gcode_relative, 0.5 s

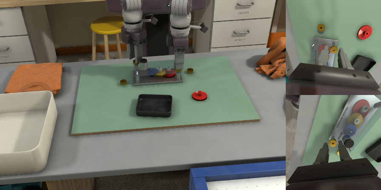R 369 -81 852, 0 0 -100, 73 68 0, 32. L 419 86 852, 0 -1 -100, 100 6 0, 32. Base. Camera 1485 22 1493, -80 -6 -59, -4 100 -5

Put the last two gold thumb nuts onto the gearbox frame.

T1 G91 G1 X53.6 Y-37.7 Z-20.5 A0.4 B0.1 C51.6 S36.2
T2 G91 G1 X-46.9 Y39.5 Z-21.2 A0.3 B-0.4 C53.1 S36.1
